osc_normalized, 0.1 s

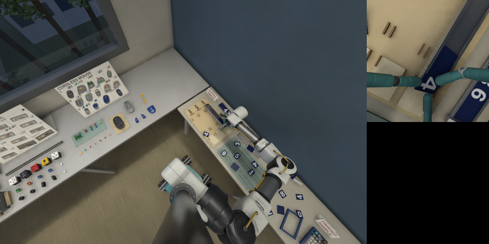R 541 84 12, 1 13 -99, 99 -15 -1, 25, tips 0 -17 167, 17 10 167, -17 10 168. Base. Camera 20 34 1144, 26 25 -93, 69 -72 0

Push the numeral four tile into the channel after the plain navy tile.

[0.000, -0.001, 0.003, 0.000, 0.000, 0.000, 0.72, 0.000, 0.000, 0.000, 0.000, 0.000, 0.000, 0.000, 0.000, 0.000, 0.000, 0.000, 0.000]
